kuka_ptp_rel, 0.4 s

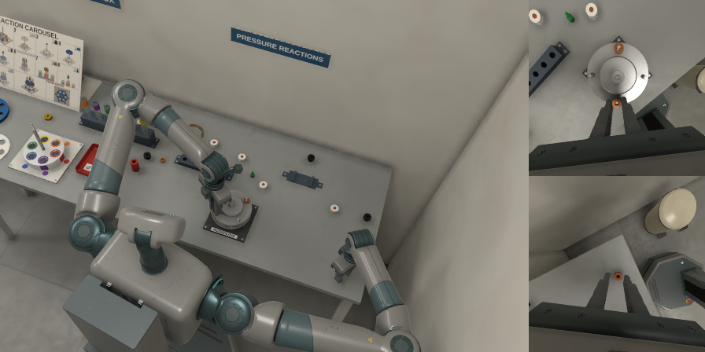R joints 119 81 -122 124 -88 84 -22, 438 -456 40, 0 1 -100, -90 44 0, 32. L joints 111 21 -101 127 104 -75 77, 417 32 109, 0 0 -100, -44 -90 0, 21. Torso joints 586. Base. Camera -333 -439 1623, 52 21 -83, 46 -89 6

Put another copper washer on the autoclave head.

L: PTP_REL {A1 -1.34, A2 -0.23, A3 -1.04, A4 0.30, A5 -2.05, A6 0.62, A7 0.70}
L: GRIP(12.5)
